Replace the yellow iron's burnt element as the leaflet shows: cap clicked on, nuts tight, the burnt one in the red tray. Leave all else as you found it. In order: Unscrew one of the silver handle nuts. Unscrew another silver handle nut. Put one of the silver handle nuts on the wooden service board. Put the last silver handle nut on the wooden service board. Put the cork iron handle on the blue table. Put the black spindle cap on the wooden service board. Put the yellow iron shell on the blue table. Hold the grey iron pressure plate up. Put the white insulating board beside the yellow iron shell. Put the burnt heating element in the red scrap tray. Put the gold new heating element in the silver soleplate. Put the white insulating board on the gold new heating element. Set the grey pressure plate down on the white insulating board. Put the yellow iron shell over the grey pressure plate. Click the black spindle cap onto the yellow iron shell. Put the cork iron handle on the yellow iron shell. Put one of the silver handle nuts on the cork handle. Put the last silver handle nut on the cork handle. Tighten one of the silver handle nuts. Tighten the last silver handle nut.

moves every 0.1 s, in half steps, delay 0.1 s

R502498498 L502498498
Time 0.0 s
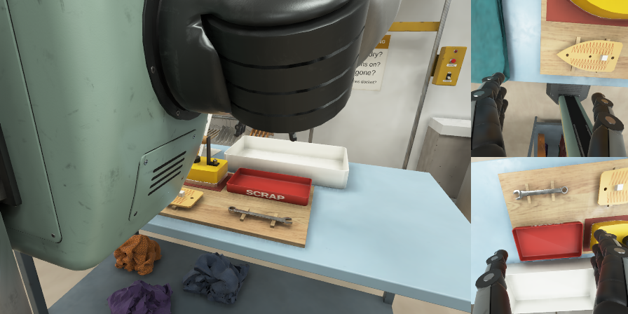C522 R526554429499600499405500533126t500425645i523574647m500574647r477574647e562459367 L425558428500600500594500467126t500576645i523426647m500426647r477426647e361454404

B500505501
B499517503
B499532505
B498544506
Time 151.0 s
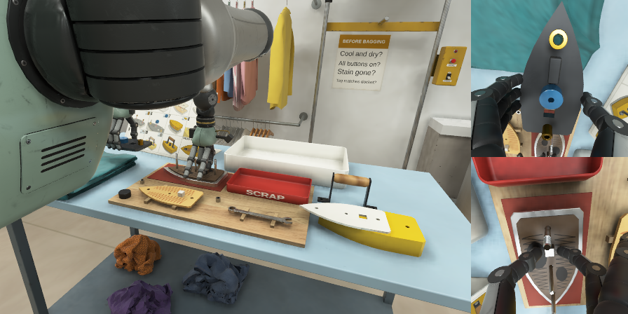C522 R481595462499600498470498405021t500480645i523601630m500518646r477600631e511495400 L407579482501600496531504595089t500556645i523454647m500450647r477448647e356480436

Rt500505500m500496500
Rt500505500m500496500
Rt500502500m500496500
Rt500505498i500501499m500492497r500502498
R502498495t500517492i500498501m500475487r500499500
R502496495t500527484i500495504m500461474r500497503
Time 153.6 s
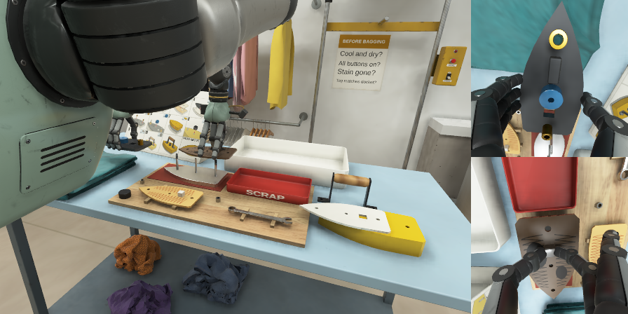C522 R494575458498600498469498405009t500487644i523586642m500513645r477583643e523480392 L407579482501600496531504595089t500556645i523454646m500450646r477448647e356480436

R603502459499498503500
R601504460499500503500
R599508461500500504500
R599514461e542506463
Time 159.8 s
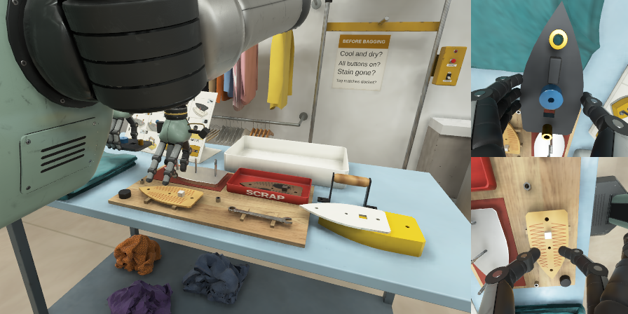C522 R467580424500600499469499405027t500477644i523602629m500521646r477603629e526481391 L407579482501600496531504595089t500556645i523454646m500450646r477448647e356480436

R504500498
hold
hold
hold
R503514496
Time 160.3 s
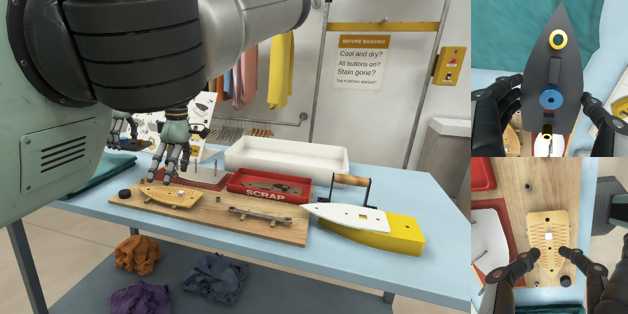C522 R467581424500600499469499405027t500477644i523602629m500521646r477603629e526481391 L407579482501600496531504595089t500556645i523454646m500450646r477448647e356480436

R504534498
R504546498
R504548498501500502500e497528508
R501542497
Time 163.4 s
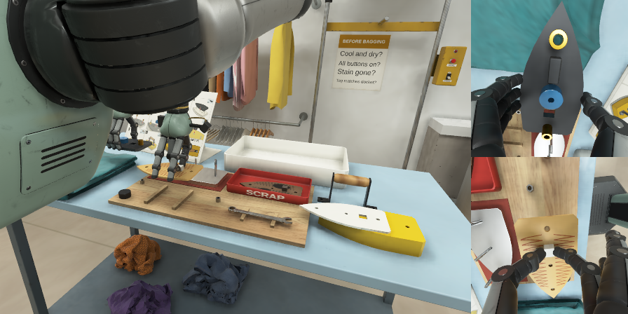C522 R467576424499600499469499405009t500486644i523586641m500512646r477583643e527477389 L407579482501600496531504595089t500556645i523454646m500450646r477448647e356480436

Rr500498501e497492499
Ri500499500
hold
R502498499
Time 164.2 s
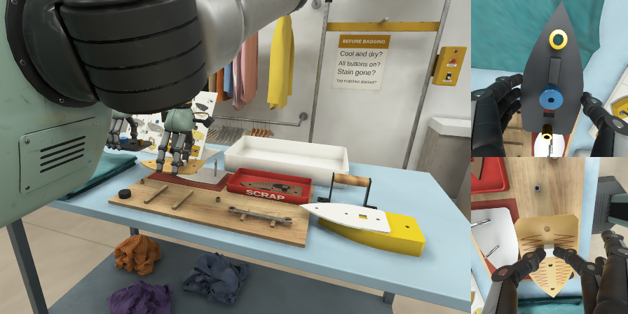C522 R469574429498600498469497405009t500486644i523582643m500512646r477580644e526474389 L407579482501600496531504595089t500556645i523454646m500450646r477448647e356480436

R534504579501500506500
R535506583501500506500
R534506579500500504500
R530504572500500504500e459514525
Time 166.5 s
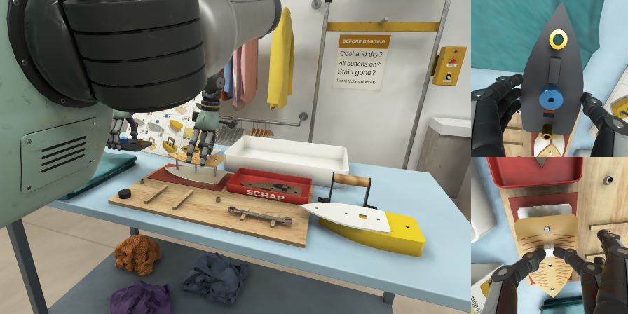C522 R481582462490599496469493405009t500486644i523578645m500512646r477578645e514484398 L407579482501600496531504595089t500556645i523454646m500450646r477448647e356480436

hold
R503510496
R503526496
R500536496
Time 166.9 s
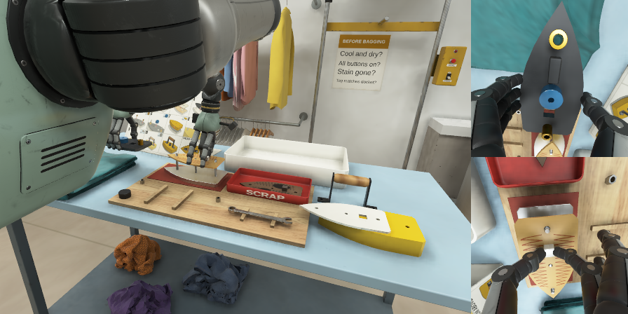C522 R482585462490599496469493405009t500486644i523578645m500512646r477578645e514485398 L407579482501600496531504595089t500556645i523454646m500450646r477448647e356480436

R500538496
R502534495
R503526496
R500518496
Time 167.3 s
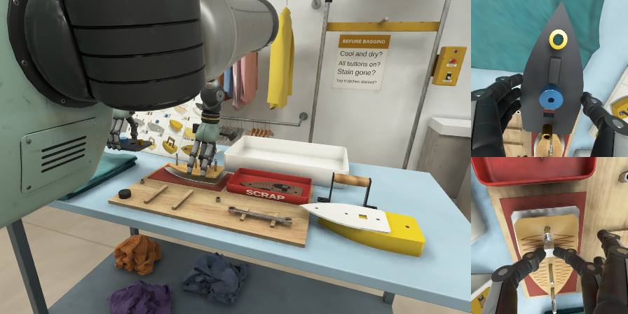C522 R482593462490599496469493405009t500486644i523578645m500512646r477578645e514490399 L407579482501600496531504595089t500556645i523454646m500450646r477448647e356480436

R500514496
hold
hold
hold
hold
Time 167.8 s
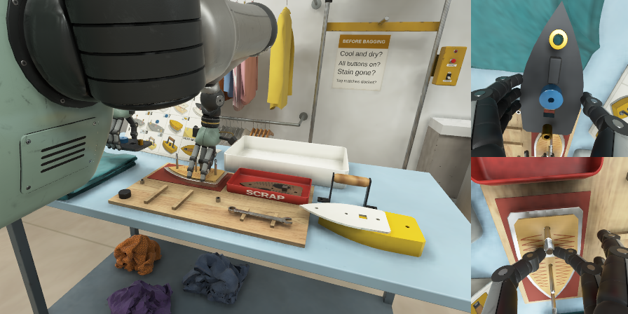C522 R481595462490599496469493405010t500485644i523578645m500513647r477578645e513492399 L407579482501600496531504595089t500556645i523454646m500450646r477448647e356480436

hold
Rt500515494m500475488
Rt500500499m500499500
Rt500499500m500501500
R502498495
R502486495t500500499
R502472495t500499500m500500499
R501454497t500495500i500502499m500504500r500502499
R504442494t500493501i500512494m500507500r500513493
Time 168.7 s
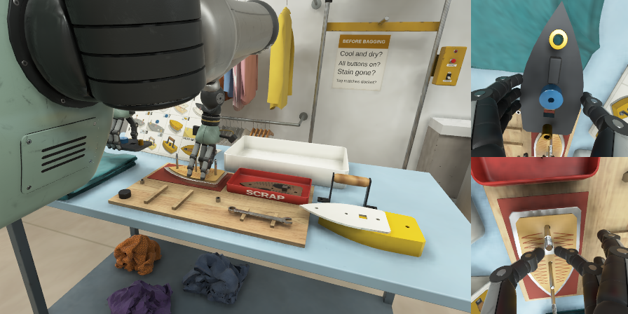C522 R482593462490599496469493405013t500484644i523578645m500514646r477578645e514490399 L407579482501600496531504595089t500556645i523454646m500450646r477448647e356480436

R519434484t500495501i500517491r500515491
R538432469t500497501r500515491
R564456454i500513491r500513491e552462465
R583484442499500498500t500499500i500509493r500510492e564480459
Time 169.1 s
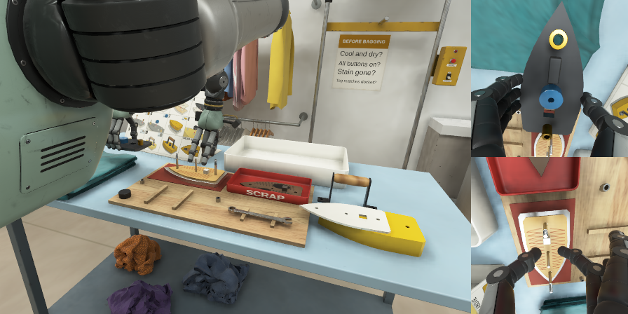C522 R485580459490599496469493405025t500478644i523592638m500521646r477591638e519482395 L407579482501600496531504595089t500556645i523454646m500450646r477448647e356480436

R591498436t500499500i500507494r500507494e570490453
R589500437499500498500i500504496
R591498436501500497500i500502498r500503498
R588498435501500497500i500504496
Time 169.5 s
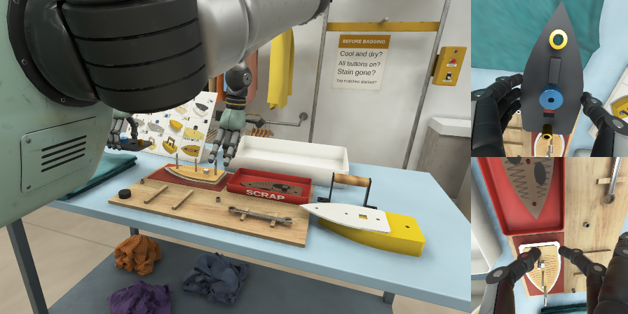C522 R504578447492600496469494405026t500477645i523600632m500521646r477599632e535478384 L407579482501600496531504595089t500556645i523454646m500450646r477448647e356480436

R589498437i500503498r500504497
R589500437498500496500 Lt500458496r500518499
R589498437i500503497
R587498438501500497500i500502498
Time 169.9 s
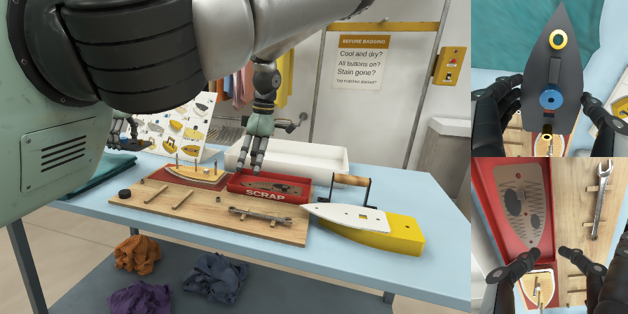C522 R524578434494600497469495405026t500477645i523601631m500521646r477602629e549477370 L407579482501600496531504595089t500556645i523454646m500449646r477448647e356480436

R589498437501500497500e543516438
R591498436
R589498437499500498500
R587498438500500496500
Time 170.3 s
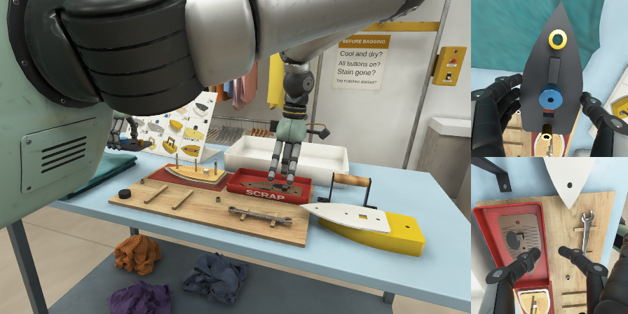C522 R544578422495600497469496405026t500477645i523602629m500521646r477601630e559479355 L407579482501600496531504595089t500556645i523453646m500449646r477448647e356480436

R587498438
R586498439500500496500
R584498440e514506453
R576498446e510504461
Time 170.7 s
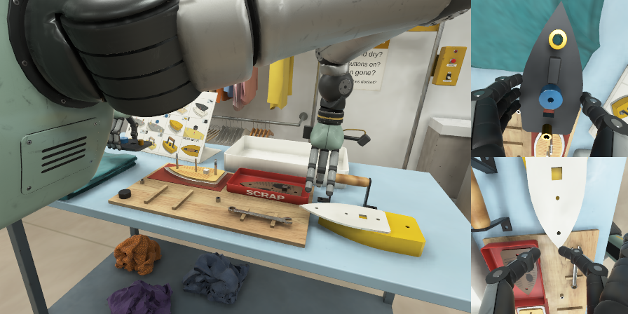C522 R563578409497600497469496405026t500477645i523602629m500521646r477601630e565482341 L407579482501600496531504595089t500556645i523453646m500449646r477448647e356480436

R564498454501500497500e508508471
R551498463e505506479
R537498472
R527498478
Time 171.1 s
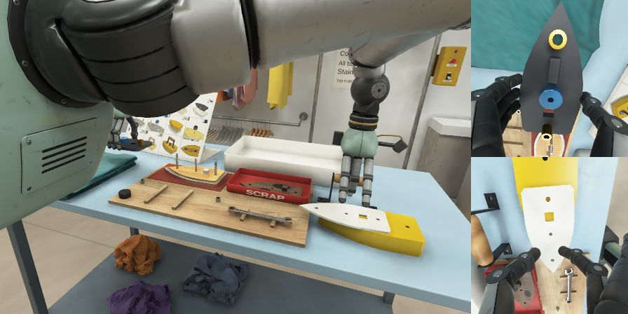C522 R578578400498600498470497405026t500477645i523602629m500521646r477601630e568483332 L407578482501600496531504595089t500556645i523453646m500449646r477448647e356480436

R512496487
hold
hold
hold
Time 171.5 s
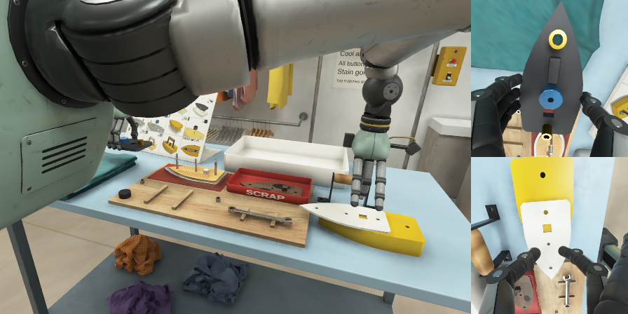C522 R582578397498600498470497405026t500477645i523602629m500521646r477601630e568484330 L407579482501600496531504595089t500556645i523453646m500449646r477448647e356480436

hold
hold
R495498498
hold
hold
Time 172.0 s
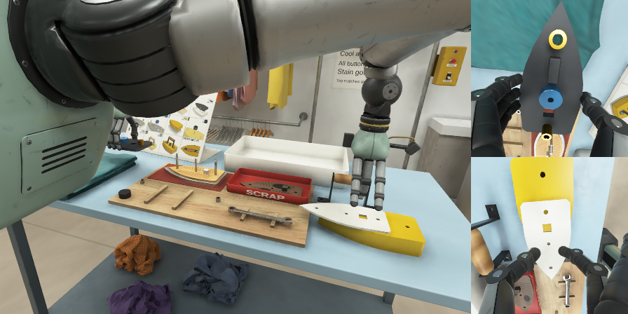C522 R582578397498600498469497405026t500477645i523602629m500521646r477601630e568484330 L407579482501600496531504595089t500556645i523453646m500449646r477448647e356480436

hold
Rt500497501i500499501m500503501r500500499
Rt500485505i500492506m500515504r500494505
Rt500469505i500482513m500529504r500485511
Rt500456501i500476515m500544500r500478513
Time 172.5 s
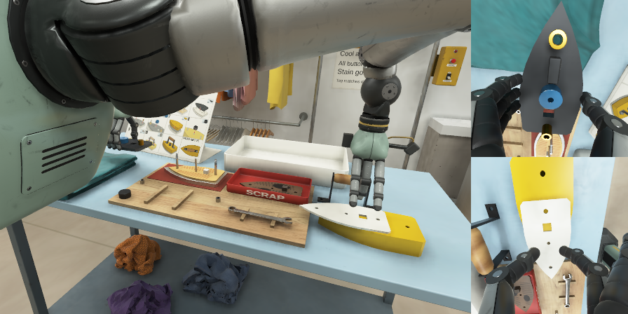C522 R581579398498600498469497405033t500474646i523601631m500525648r477599633e568484330 L407579482501600496531504595089t500556645i523453646m500449646r477448647e356480436

Rt500459497i500478512m500540497r500482510
Rt500471495i500486507r500490504
Rt500483496m500512497r500498500
Rt500492497r500502497
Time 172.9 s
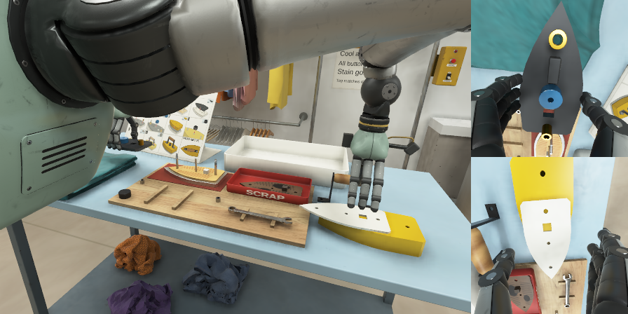C522 R581579398498600498469497405121t500431648i523576646m500570648r477573649e568484330 L407579482501600496531504595089t500556645i523453646m500449646r477448647e356480436

Rr500504497
R499506498t500503499i500496500m500497499r500498497
R501524497499500498500t500505499i500495500m500496499r500497498e502518513
R503542496m500496500e504526512
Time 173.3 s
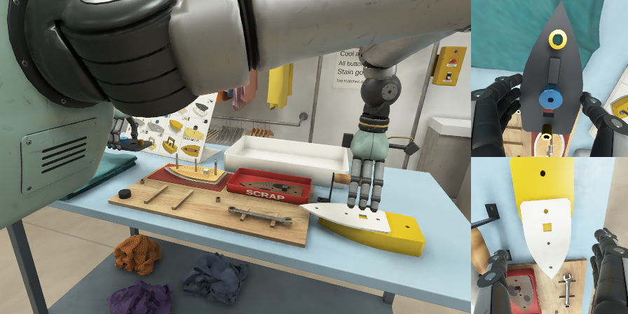C522 R581579398498600498469497405126t500425645i523573647m500573647r477573647e568484330 L407579482501600496531504595089t500556645i523453646m500449646r477448647e356480436

R500554496t500504500i500496500m500496500r500496500e505536513
R498552496t500504500i500496500m500495500r500495500
R499544498i500496500
R499530498502500499500t500501500i500501500m500501500r500501500
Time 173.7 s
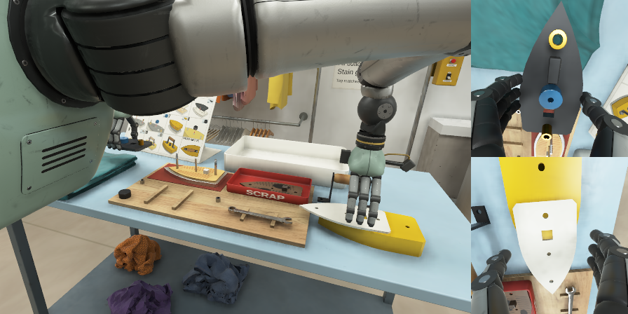C522 R582590397499600497469497405118t500431645i523567647m500567647r477567647e569491332 L407579482501600496531504595089t500556645i523453646m500449646r477448647e356480436

R496522497t500508502i500496501m500496501r500496501
R496514497t500499500i500499500m500499500r500499500
Rt500501500i500499500m500499500r500499500
Rt500511502i500495501m500495501r500495501
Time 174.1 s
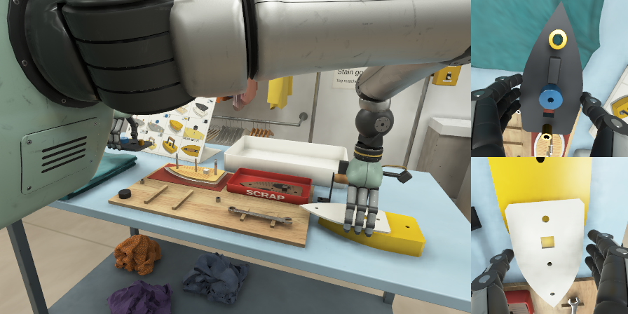C522 R582596398499600497469497405110t500435646i523564647m500563647r477564647e569493333 L407579482501600496531504595089t500556645i523453646m500449646r477448647e356480436

Rt500499499i500501499m500501499r500501499
Rt500504500i500498500m500498500r500498500
Rt500497498i500500499m500500499r500500499
R498496496t500502499i500497500m500496500r500496500
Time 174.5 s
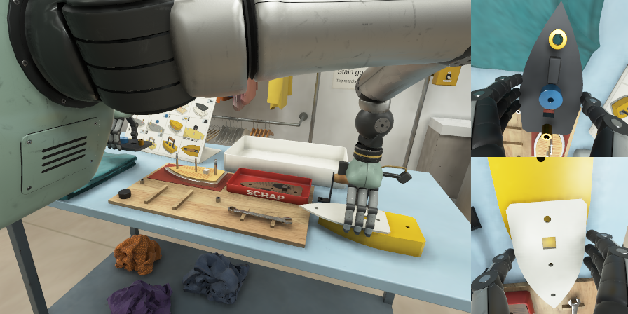C522 R582596398499600497469497405106t500438646i523563647m500562647r477562647e569493333 L407579482501600496531504595089t500556645i523453646m500449646r477448647e356480436

Rt500502499i500497500
Rt500503500i500496500m500496500r500496500
R498498496t500503500m500496500r500496500
Rt500498500i500496500m500501500r500496500
Ri500496500m500501500r500496500
Ri500501500r500501500
Rt500514502i500496501m500492501r500495501
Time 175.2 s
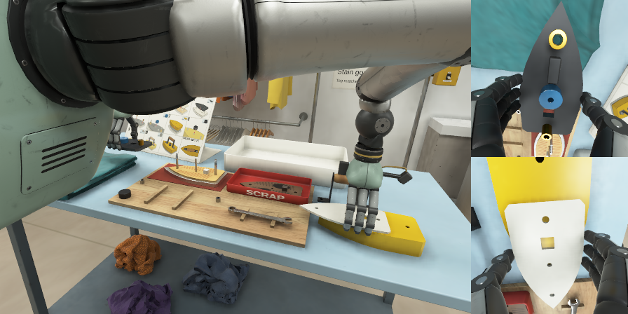C522 R582596397499600498469497405105t500437645i523557647m500560647r477556647e569493333 L407579482501600496531504595089t500556645i523453646m500449646r477448647e356480436

Rt500529500i500489501m500485501r500488501
Rt500539498i500481501m500479501r500480501
Ri500480501
Rt500536497i500479500m500478500r500478500
hold
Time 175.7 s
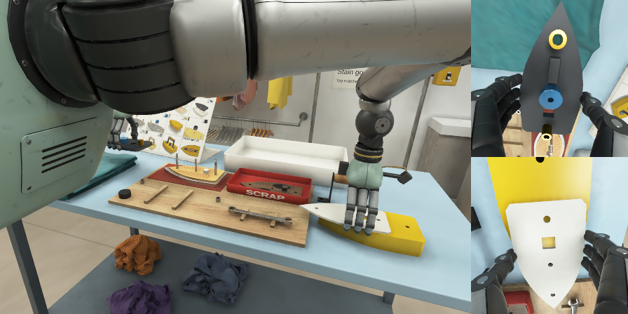C522 R582596397499600498469497405098t500441646i523557647m500557647r477555647e569493333 L407579482501600496531504595089t500556645i523453646m500449646r477448647e356480436

Rt500536497r500479500
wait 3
R499492498
R499486498
R498480496
R496474497
